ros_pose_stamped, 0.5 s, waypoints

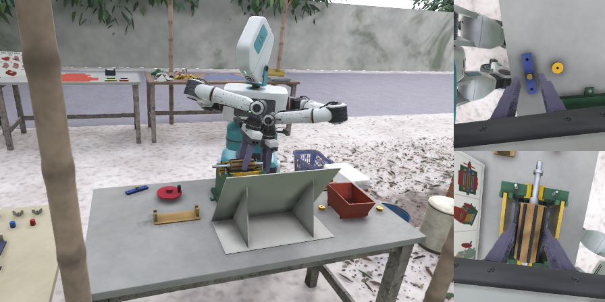R 458 -40 163, 8 -19 -98, -93 -36 0, 54. L 250 76 57, 0 0 -100, 91 41 0, 39. Base. Camera 1764 -42 748, -93 -5 -37, -7 100 5
right_pose: {position: {x: 0.4578, y: -0.0405, z: 0.1629}, orientation: {x: 0.819, y: -0.564, z: 0.086, w: 0.058}}
right_gripper: {position: 0.0541}
left_pose: {position: {x: 0.2501, y: 0.0761, z: 0.0574}, orientation: {x: -0.544, y: -0.839, z: 0.002, w: 0.001}}
left_gripper: {position: 0.0390}
base: {forward: 0.0000, left: 0.0000, turn_left: 0.000}

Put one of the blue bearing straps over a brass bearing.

right_pose: {position: {x: 0.4573, y: -0.0400, z: 0.1425}, orientation: {x: 0.819, y: -0.564, z: 0.086, w: 0.058}}
right_gripper: {position: 0.0441}
left_pose: {position: {x: 0.2507, y: 0.0759, z: 0.0159}, orientation: {x: -0.544, y: -0.839, z: 0.002, w: 0.002}}
left_gripper: {position: 0.0000}
